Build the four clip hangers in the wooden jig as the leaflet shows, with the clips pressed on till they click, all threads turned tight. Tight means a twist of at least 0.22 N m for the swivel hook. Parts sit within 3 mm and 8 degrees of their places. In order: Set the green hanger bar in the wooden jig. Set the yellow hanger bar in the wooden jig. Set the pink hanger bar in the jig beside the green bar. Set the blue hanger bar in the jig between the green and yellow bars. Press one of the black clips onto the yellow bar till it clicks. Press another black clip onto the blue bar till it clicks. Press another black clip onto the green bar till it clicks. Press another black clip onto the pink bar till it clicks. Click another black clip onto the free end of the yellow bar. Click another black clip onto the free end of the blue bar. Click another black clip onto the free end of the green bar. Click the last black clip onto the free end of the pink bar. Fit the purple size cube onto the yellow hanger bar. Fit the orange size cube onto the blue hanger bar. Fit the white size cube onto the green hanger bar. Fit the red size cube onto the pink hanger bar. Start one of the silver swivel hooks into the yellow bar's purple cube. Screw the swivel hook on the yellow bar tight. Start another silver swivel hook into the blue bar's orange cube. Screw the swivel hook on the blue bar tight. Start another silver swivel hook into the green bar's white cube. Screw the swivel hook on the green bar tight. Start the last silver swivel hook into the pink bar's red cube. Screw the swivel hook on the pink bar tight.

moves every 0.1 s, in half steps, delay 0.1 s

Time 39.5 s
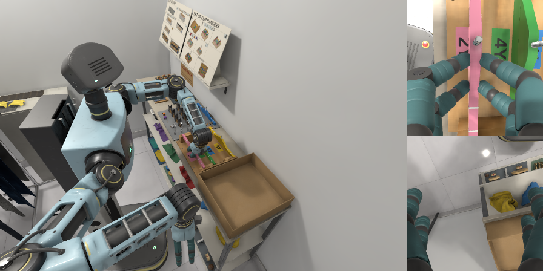C543 R495666312500600500480500598111t519434631i519566631m481566631r481434631e431606271 L504702437489591539588491546005t519511630i519489630m481488630r481509630e474627478

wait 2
L496502502t500488495i500519490m500519490r500483491
L496504502t500499500i500499500m500499500r500499500
Lt500502500i500498500m500498500r500502500
Lt500504500i500496500m500496500r500504500
Lt500508500i500493500m500494500r500509500
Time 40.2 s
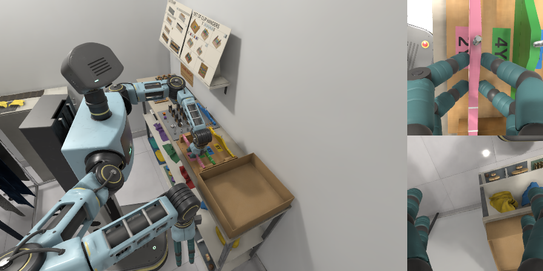C543 R495666312500600500480500598111t519434631i519566631m481566631r481434631e431606271 L504703437489591539588491546009t519512630i519487630m481485630r481511630e474628478

L499498503t500509500i500492500m500493500r500510500
L499482503t500506501i500494501m500496501r500507501
L499462503t500500501i500499501m500500501r500502501
L497438508501500497500t500493498i500510497m500510497r500489497
L498422514502500495500t500496500i500504500m500504500r500496500
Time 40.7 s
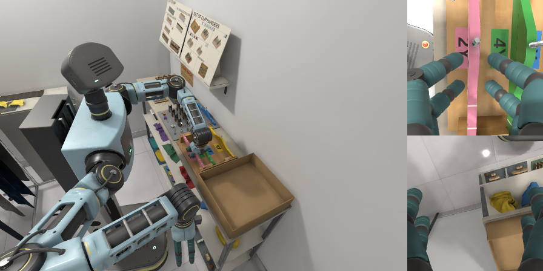C543 R495666312500600500480500598111t519434631i519566631m481566631r481434631e431606271 L504700437489591539588491547025t519521631i519479631m481479631r481520631e474626479

L498422529504500494500t500493498i500511497m500511497r500489497
L501430544504500494500t500485494i500522490m500522490r500479490
L503446563504500494500t500496499i500506499m500506499r500494499
L503460578504500494500t500505502i500492503m500492503r500508503
L503478598506500493500
